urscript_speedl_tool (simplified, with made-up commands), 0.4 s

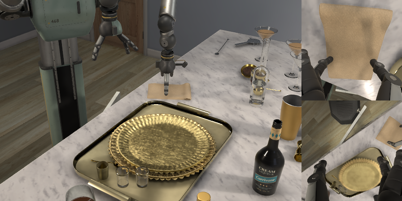R -160 595 1406, 0 100 0, 89 0 46, 126, tips 0 -76 145, 23 103 129, 0 74 147, -23 103 129. L 79 831 1563, 0 100 0, -6 0 -100, 95, tips 0 57 145, 23 -103 129, 0 -56 146, -23 -103 129. Camera 861, 0 50 86, 100 0 0

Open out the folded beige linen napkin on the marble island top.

right: speedl(in_tool([0.000, 0.000, 0.000, 0.00, 0.00, 0.00]), a=5)
right: rq_move(0)
right: set_thumb([0.000, 0.000, 0.000])
right: set_index([0.000, 0.000, 0.000])
right: set_middle([0.000, 0.000, 0.000])
right: set_ring([0.000, 0.000, 0.000])
left: speedl(in_tool([0.001, 0.000, 0.004, 0.00, 0.00, 0.00]), a=5)
left: rq_move(62)
left: set_thumb([0.000, 0.000, 0.000])
left: set_index([0.000, 0.000, 0.000])
left: set_middle([0.000, 0.000, 0.000])
left: set_ring([0.000, 0.000, 0.000])
